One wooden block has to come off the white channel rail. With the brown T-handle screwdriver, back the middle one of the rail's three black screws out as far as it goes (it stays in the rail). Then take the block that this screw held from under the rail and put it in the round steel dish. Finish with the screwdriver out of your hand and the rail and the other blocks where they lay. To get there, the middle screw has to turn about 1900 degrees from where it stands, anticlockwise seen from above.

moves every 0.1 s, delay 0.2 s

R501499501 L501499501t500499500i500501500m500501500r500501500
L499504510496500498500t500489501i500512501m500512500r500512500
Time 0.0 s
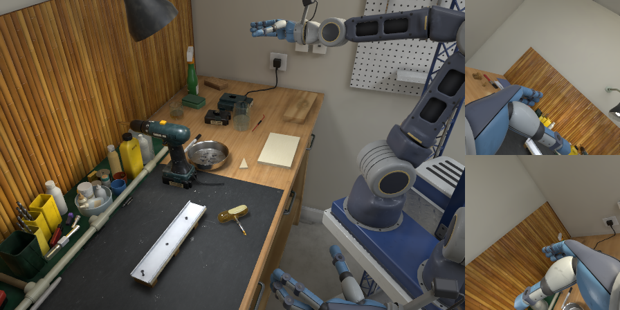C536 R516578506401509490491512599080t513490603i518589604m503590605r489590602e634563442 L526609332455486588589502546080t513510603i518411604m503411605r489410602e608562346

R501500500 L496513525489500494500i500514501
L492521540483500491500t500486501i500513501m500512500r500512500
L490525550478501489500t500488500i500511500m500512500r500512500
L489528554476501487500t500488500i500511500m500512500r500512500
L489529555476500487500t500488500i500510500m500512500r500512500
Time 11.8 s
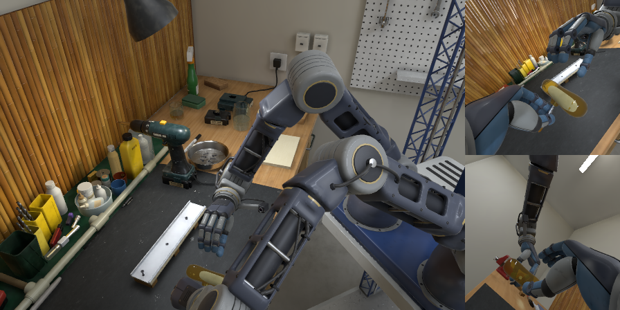C536 R490650373482553417481415450049t512508605i518570606m503571605r490571602e541578419 L483662353515591538585507449004t513469605i518451606m504452605r490456602e550597374

R492515476t500499500i500501500e490515483
R493513480i500502500
R495509486
R498504493
R500500498
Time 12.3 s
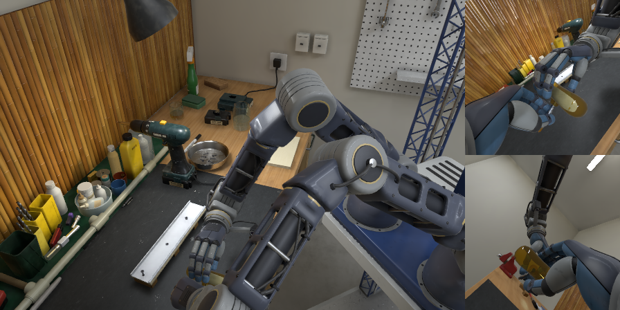C536 R485659360482554418485416448044t513511605i518568606m503569605r490569602e535585411 L483662353515591538585507449004t513469605i518451606m504452605r490456602e550597374

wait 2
Rt500505500i500495500m500495500r500495500
hold
Rt500505500i500495500m500495500
Rt500505500i500494500m500495500r500495500
Rt500504500i500494500m500495500r500495500
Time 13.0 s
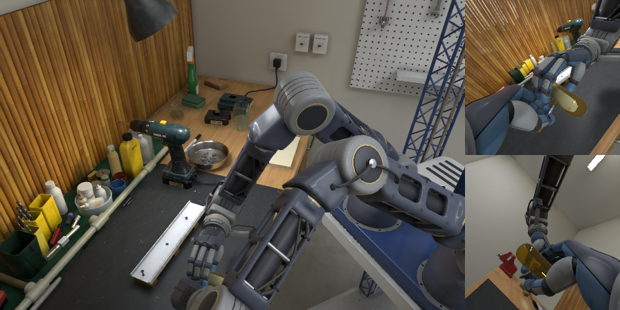C536 R485659360481554418485416448039t513514605i518565606m503565605r490566602e535586411 L483662352516591538586507449004t513469605i517451606m504452605r490456602e550597374

Rt500505500i500494500m500495500r500495500
R501499500t500505500i500494500m500495500r500495500
Rt500505500i500494500m500495500r500495500
Rt500505500i500494500m500495500r500495500
Rt500503500i500493500m500495500r500495500
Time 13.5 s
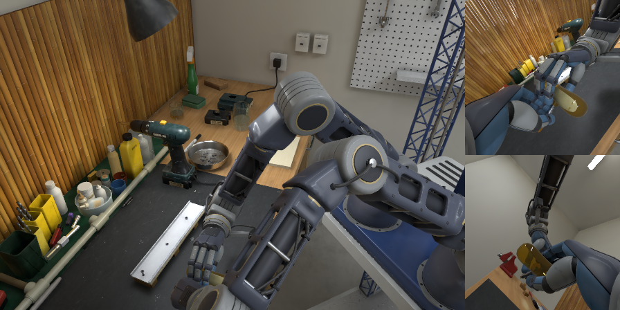C536 R485659360482554418484416448025t513520605i518557606m503558605r490559602e535586411 L483662353515591538585507449004t513469605i517451606m504452605r490456602e550597374

Rt500500499i500499500m500495500r500495500
Rm500494500r500495500
Ri500500499m500494500r500495500
Rt500501500m500494500r500495500
Rm500494499r500495500
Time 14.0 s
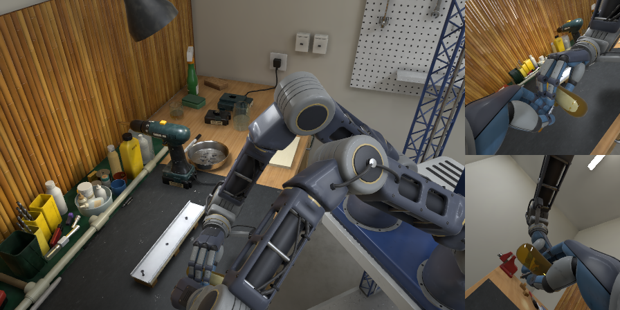C536 R485659359482554418484416448018t513521605i518554606m503551606r490551602e535586411 L483662353515591538585507449004t513469605i517451606m504453605r490456602e550597374

Rt500502500i500497499m500499499r500499500
Rt500509498i500494499m500499499r500499499
Rt501516496i500491497m500498498r500498499
Rt501519495i499490497m500495498
Rt501517495
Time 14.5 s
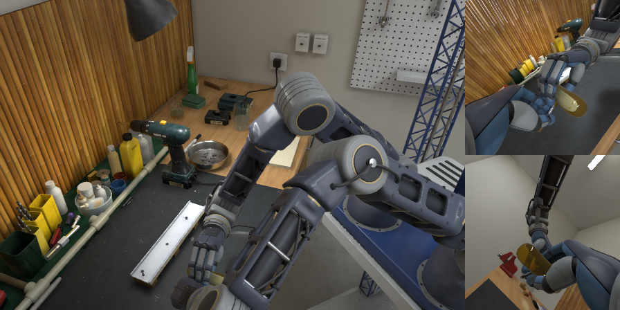C536 R485659359482554418485416448015t513521605i518552605m503547606r490548602e535586411 L483662353515591538585507449004t513469605i518451606m504452605r490456602e550597374

Ri499490497m500495498r500497499
Lt498482492i499513494m500506497
hold
Ri500489496r501497499
L501499499500500499500
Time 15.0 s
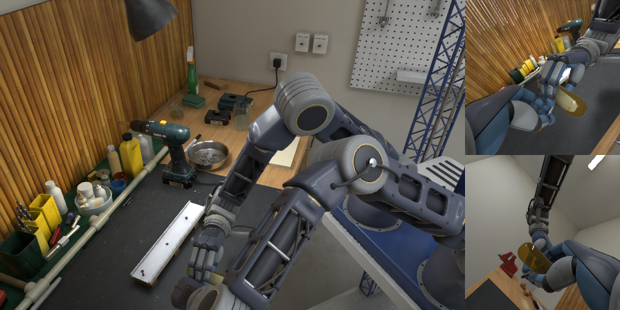C536 R485659359482554418484416448011t513525604i517552605m503545605r489547602e535586411 L483662353515591538585507448004t513469604i517451605m504453605r490456602e550597374

hold
L501500499500500500500
hold
hold
L501499499
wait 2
